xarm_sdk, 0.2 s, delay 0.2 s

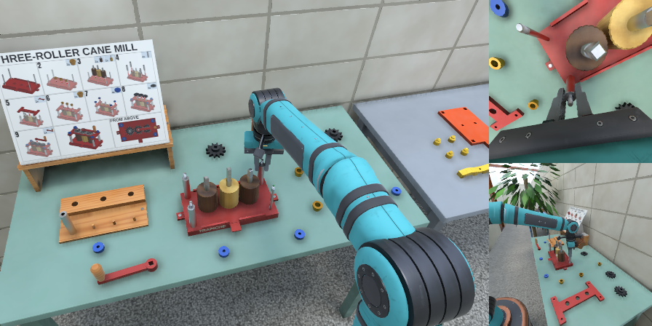R 635 -243 101, 0 0 -100, 64 77 0, 19. Camera 127 289 869, 51 -47 -72, -65 -76 4
arm.set_servo_cartesian([634.6, -243.4, 100.7, 180.0, -0.4, 140.0])
arm.set_gripper_position(144)

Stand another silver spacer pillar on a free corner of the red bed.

arm.set_servo_cartesian([634.6, -243.6, 98.6, 180.0, 0.1, 140.0])
arm.set_gripper_position(237)
